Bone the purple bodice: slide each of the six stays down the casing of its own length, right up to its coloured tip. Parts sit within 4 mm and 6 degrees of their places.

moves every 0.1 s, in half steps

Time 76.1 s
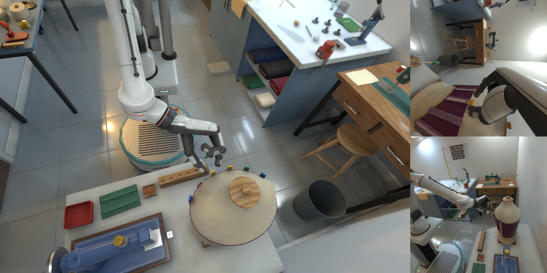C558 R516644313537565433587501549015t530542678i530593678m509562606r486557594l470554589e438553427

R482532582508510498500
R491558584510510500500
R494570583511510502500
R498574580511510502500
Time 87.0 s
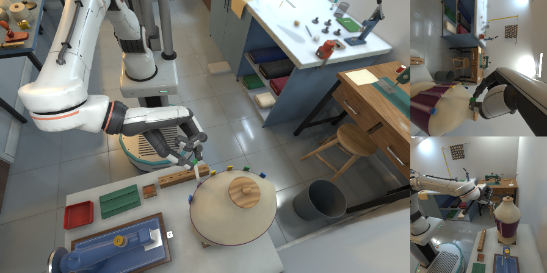C558 R502613301558566452565498576000t530554677i532588678m509562606r486557594l470554589e434564407

R504502501
R500504502
R498506500
R496504501
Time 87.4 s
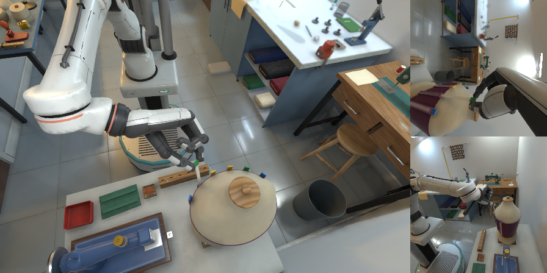C558 R503615301558566452565498576000t530554677i532588678m509562606r486557594l470554589e435564406

hold
hold
hold
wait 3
R497486505
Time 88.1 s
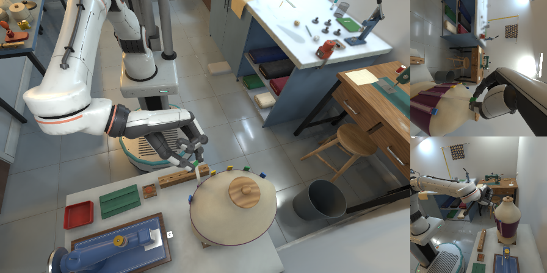C558 R503615300558566452565498576000t530554677i532588678m509562606r486557594l470554589e435564406

R493474504
R478474501
R465484498
R460494497
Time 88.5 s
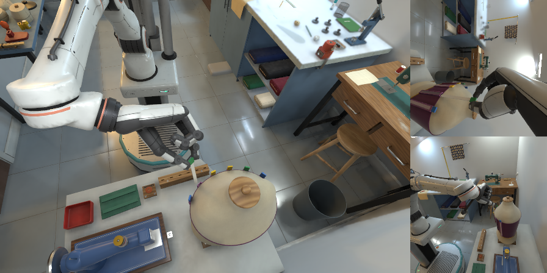C558 R500611300558566452565498576000t530554677i532588678m509562606r486557594l470554589e433564407

R466498495
R479500497
hold
hold
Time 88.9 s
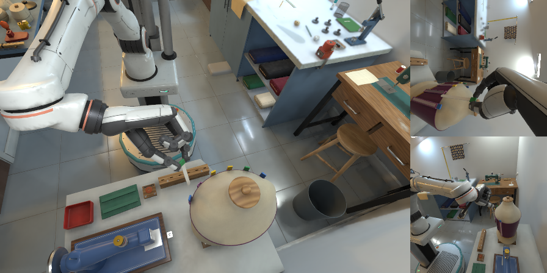C558 R494611299558566452565498576000t530554677i532588678m509562606r486557594l470554589e432565406

hold
hold
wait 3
R510500506
R521500510
